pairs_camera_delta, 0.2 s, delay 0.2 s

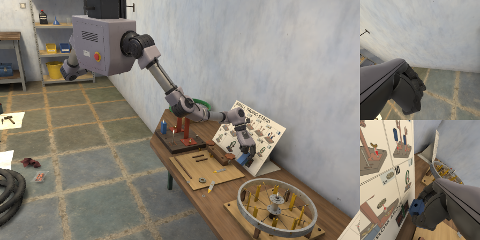R 362 187 1483, -1 89 45, 46 40 -79, 30, tips 15 24 124, 23 70 125, 5 69 125, -12 41 58, -27 38 54. L -462 -358 2082, -6 90 43, -28 40 -88, 0, tips 21 -44 81, 20 -47 125, 5 -44 74, -11 -40 66, -27 -38 60. Base. Camera 871, 6 -90 -42

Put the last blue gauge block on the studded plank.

R: position x=+0 y=-4 z=-3 rotation rx=+0.1 ry=-0.1 rz=+0.2 grip=-15 thumb thumb_x=+2 thumb_y=+25 thumb_z=-8 index index_x=-1 index_y=-12 index_z=-3 middle middle_x=+0 middle_y=-13 middle_z=-5 ring ring_x=+0 ring_y=+1 ring_z=-2 little little_x=+0 little_y=+1 little_z=-2 | L: position x=+0 y=+0 z=+0 thumb thumb_x=+0 thumb_y=+0 thumb_z=+0 index index_x=+0 index_y=-1 index_z=+0 middle middle_x=+0 middle_y=+0 middle_z=+0 ring ring_x=+0 ring_y=+0 ring_z=+0 little little_x=+0 little_y=+1 little_z=+0 | base forward=+0 left=+0 turn_left=+0.0
